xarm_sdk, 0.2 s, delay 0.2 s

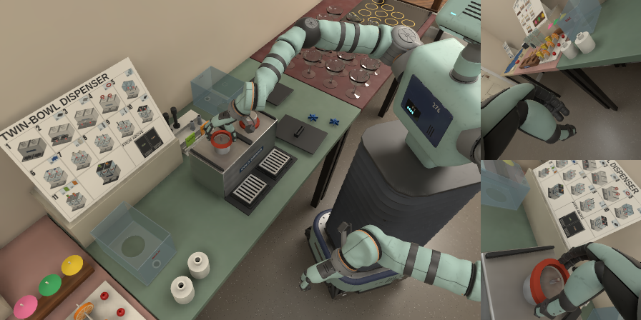R 670 -160 1003, -1 -2 -100, 92 -39 0, 65, tips 13 -1 105, 20 76 105, 5 77 105. L 542 320 923, 0 0 -100, -100 -9 0, 15, tips 13 -25 105, 18 -53 105, 4 -53 105. Base. Camera 806 558 1807, -17 -60 -78, -97 26 1
right.set_servo_cartesian([669.6, -160.0, 1002.9, 179.8, 1.3, 67.1])
right.set_gripper_position(685)
right.move_thumb(13.3, -0.9, 104.8)
right.move_index(20.0, 76.3, 105.2)
right.move_middle(5.3, 77.0, 105.0)
left.set_servo_cartesian([541.7, 320.1, 923.0, -180.0, 0.3, -84.9])
left.set_gripper_position(163)
left.move_thumb(12.5, -25.2, 104.8)
left.move_index(18.0, -53.1, 105.3)
left.move_middle(4.0, -53.5, 105.0)
base.move(0.0, 0.0, 0.0)

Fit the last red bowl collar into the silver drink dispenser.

right.set_servo_cartesian([670.0, -159.7, 992.9, 179.9, 1.3, 67.1])
right.set_gripper_position(532)
right.move_thumb(13.9, 12.7, 105.5)
right.move_index(19.4, 67.9, 105.9)
right.move_middle(5.4, 71.2, 104.9)
left.set_servo_cartesian([541.5, 320.0, 923.1, -180.0, 0.3, -84.9])
left.set_gripper_position(159)
left.move_index(18.0, -52.8, 105.3)
left.move_middle(4.0, -53.1, 105.0)
base.move(0.0, -0.3, 0.0)
